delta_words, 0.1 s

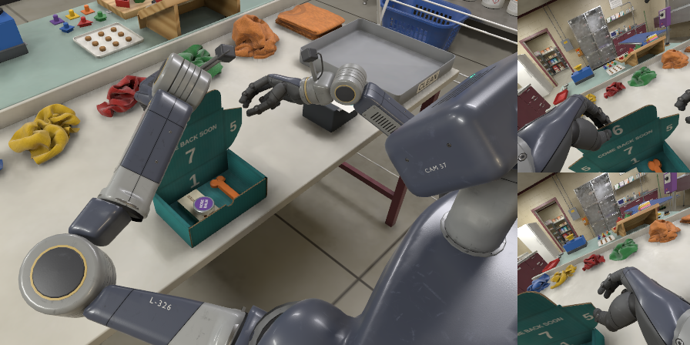R -23 593 840, -82 50 -27, -31 0 95, 26, tips 15 26 124, 24 67 125, 6 68 125, -10 40 66, -21 39 60. L -164 512 707, 6 94 34, 67 22 -71, 0, tips 15 -39 124, 24 -52 126, 6 -52 125, -10 -40 60, -21 -40 54. Base. Camera 1555, 0 69 72, 100 0 0

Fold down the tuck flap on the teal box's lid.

R right 0 open 1t500500500i500500500m500500500r500500500l500500500 L down 1 near 1 tipaway 0t501486495i498509497m500505498r500499498l500500499 B500500500
